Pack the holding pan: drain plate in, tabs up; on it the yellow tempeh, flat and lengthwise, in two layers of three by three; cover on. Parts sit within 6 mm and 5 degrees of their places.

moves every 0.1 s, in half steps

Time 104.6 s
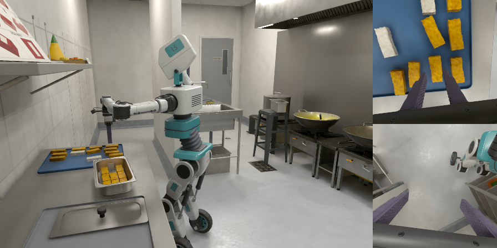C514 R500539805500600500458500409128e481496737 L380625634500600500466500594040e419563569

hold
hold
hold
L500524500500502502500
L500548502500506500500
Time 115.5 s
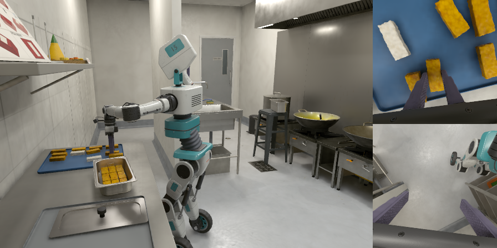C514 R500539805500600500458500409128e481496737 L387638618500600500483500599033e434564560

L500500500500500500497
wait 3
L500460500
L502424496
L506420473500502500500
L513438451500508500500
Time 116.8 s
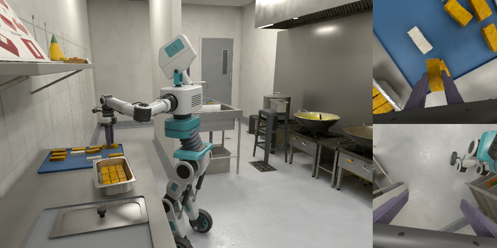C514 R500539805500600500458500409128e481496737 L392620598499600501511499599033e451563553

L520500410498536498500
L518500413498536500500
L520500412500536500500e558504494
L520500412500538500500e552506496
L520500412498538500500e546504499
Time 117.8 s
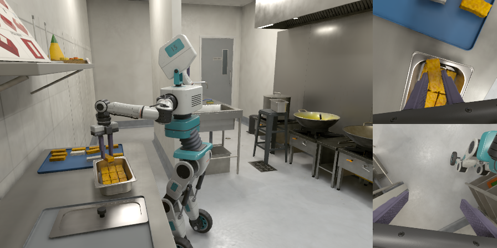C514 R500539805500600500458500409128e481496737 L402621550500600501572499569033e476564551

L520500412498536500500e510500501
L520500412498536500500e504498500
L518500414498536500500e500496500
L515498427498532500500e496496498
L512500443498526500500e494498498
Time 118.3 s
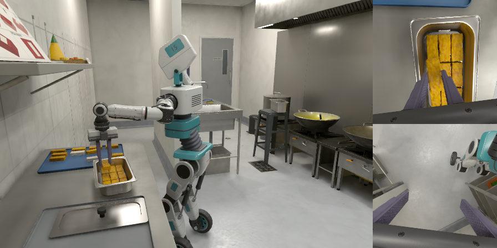C514 R500539805500600500458500409128e481496737 L407620527500600501590500543033e477564551

L508500467498514500500
hold
hold
hold
L498522498
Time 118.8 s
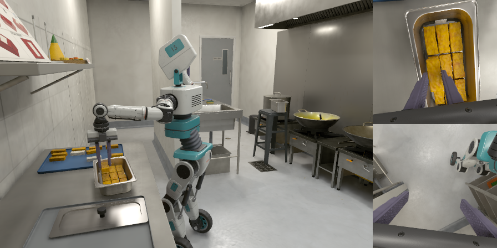C514 R500539805500600500458500409128e481496737 L408620523500600500593500537033e477564551

L498542498
L500544500
L500534500
L500522500
L500512500500500500504
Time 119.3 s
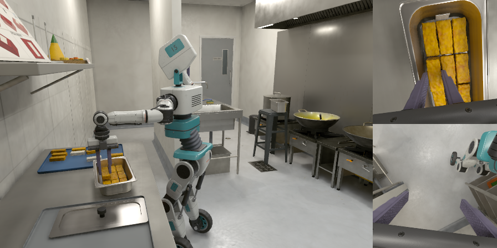C514 R500539805500600500458500409128e481496737 L408630523500600500593500537033e477565551

hold
hold
hold
hold
hold
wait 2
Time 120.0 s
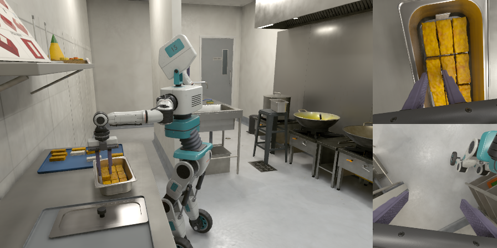C514 R500539805500600500458500409128e481496737 L408631523500600500593500537037e477565551

L498464506e500498500
L497432516500498500504e502492500
L496448532500486500500
L495482546500474500500
L490500561500468500500
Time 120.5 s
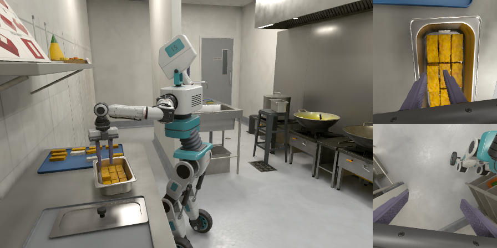C514 R500539805500600500458500409128e481496737 L407621531499600499587501549041e478564552

L489504569502464500500
L489504573502464500500e504508502
L489504573502464500500e500510500
L489506573502464500500e492502499
L489506573500464500500e488500499
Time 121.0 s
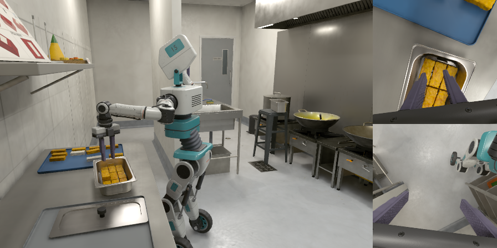C514 R500539805500600500458500409128e481496737 L404622551500600500566501576041e479565552

L489504575500464500500e488500499
L489502573502464500500e484502499
L489504573502464500500e482500497
L489506573502464500500e478498498
L489504573502464500500e474500498
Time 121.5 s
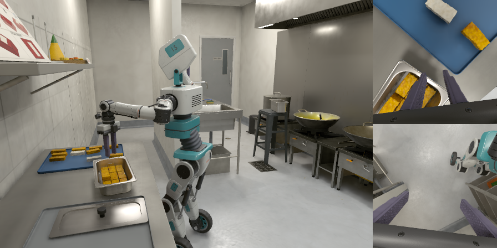C514 R500539805500600500458500409128e481496737 L401623571500600499537501593041e474564551

L489504573502464500500e466502500
L489504573502464500500
L489504573500464500500
L489504573500462500500
L489504573502462500500
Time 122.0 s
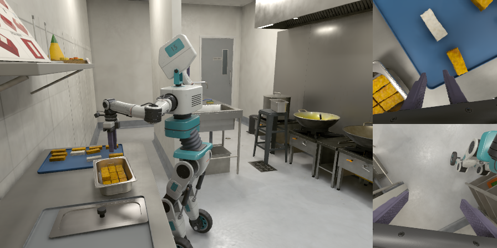C514 R500539805500600500458500409128e481496737 L398624591500600499503501600041e463564551

L489504573502464500500
L489504571500466500500
L490504561500470500500
L493504545502476502500
L498502524
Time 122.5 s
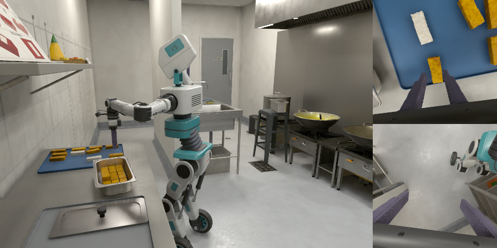C514 R500539805500600500458500409128e481496737 L396626607499600500476500597041e450563554

L499500508500496500500
hold
L500500498
L502504498
L502524500502498500500
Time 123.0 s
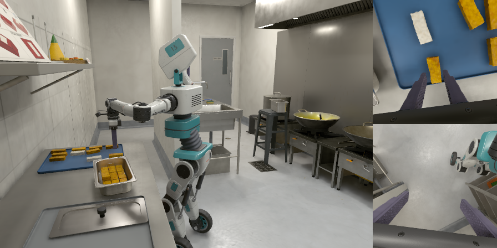C514 R500539805500600500458500409128e481496737 L396626607500600500475500597041e449563554

L502546500500496500500e504504498
L502552500e502504498
L500544500e500502498
L500530500
L500516500
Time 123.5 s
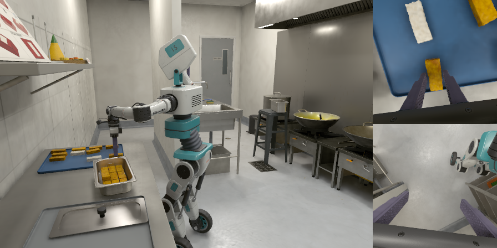C514 R500539805500600500458500409128e481496737 L396638607500600499474500597041e449563554

hold
L500502500
L500500500500500500497
L500500500
L500500500
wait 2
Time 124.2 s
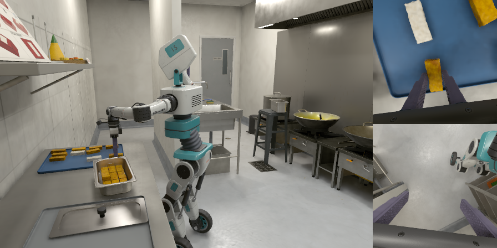C514 R500539805500600500458500409128e481496737 L396638607500600500474500596038e449563554

L500500500500500500497
hold
L500500500500500500497
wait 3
L500500500500500500497
hold
hold
L500458498
